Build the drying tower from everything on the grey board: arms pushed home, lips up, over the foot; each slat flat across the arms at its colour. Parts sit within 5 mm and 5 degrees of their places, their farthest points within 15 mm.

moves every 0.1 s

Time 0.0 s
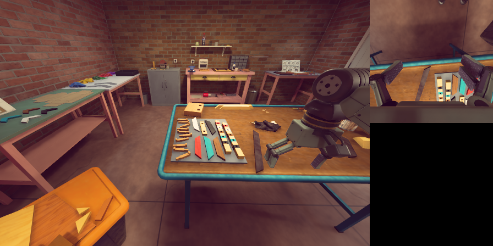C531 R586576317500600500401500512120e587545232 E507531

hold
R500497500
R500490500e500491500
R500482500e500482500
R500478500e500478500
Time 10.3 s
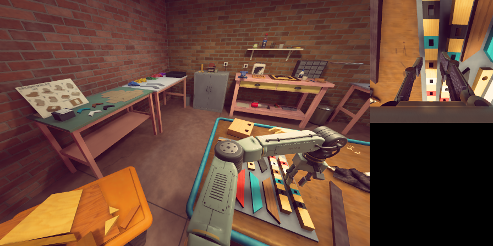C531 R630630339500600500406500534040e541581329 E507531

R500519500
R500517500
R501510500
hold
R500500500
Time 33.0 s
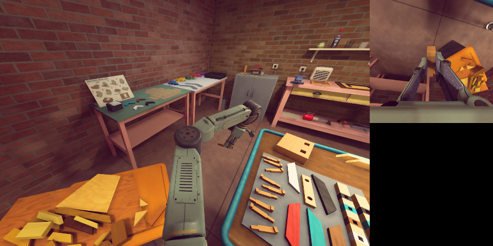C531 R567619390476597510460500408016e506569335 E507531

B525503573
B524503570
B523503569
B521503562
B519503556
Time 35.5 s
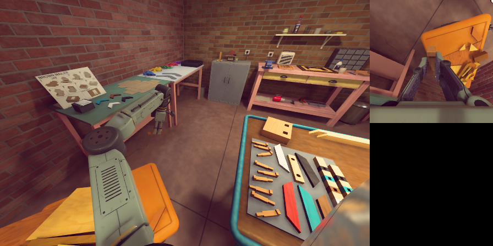C536 R460617397475597494522500402016e443568317 E472536

hold
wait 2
R506500503498505503500
R512500505497510506500e516490510
R517499507496514509500e520485509
R518499507496515509500e522490512
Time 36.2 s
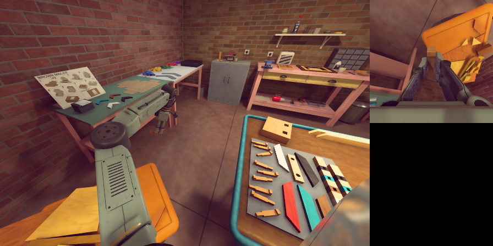C536 R464617399466594494509497400016e449564320 E471536

R519499508496515509500e522494511
R519500508495516510500
R520499507495516510500
R521499507495515510500
R520499507495515510500
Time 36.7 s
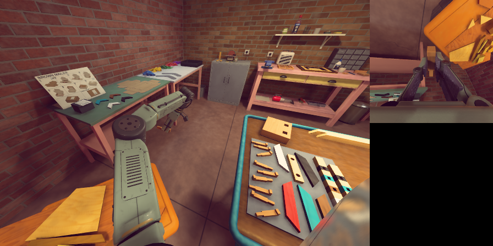C536 R473617403450587498484488402016e461563326 E471536

R521500506495516510500
R520500506495515510500
R521500506495515510500
R522500506495515511500e523496505
R522500505495515511500
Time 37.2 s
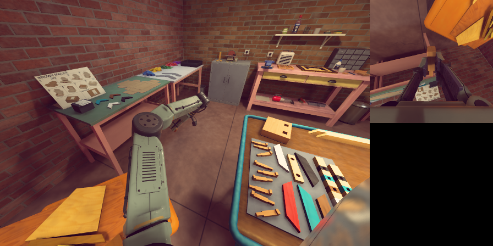C536 R486617407433574507458471414016e473562330 E471536

R523499505495515510500
R523500504494515510500
R523500504494515510500
R524500504495514511500
R525500504495514511500
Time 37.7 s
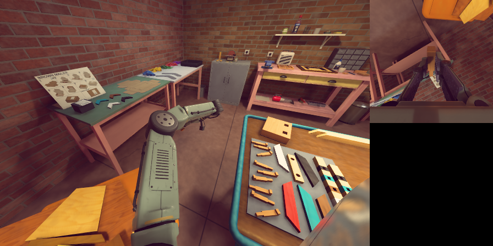C536 R498617409425563519445455430016e485562332 E471536

R525500503494514511500e521498501
R525500502494514511500e521496500
R526500502494515511500
R527500502494514511500
R527500501495514511500
